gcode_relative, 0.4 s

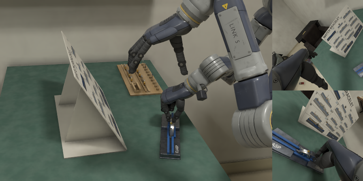R 412 35 44, 3 -15 -99, 100 -1 3, 0, tips 16 36 125, 17 51 125, 6 44 66, -10 42 59, -22 41 54. L 437 322 341, 0 0 -100, -100 0 0, 96, tips 15 12 123, 21 -106 124, 4 -106 125, -13 -107 122, -28 -104 102. Base. Camera 370 1132 676, 13 -89 -44, -99 -16 3

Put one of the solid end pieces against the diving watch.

T1 G91 G1 X-0.9 Y5.8 Z-3.9 A-0.2 B0.1 C-0.3 S0.0
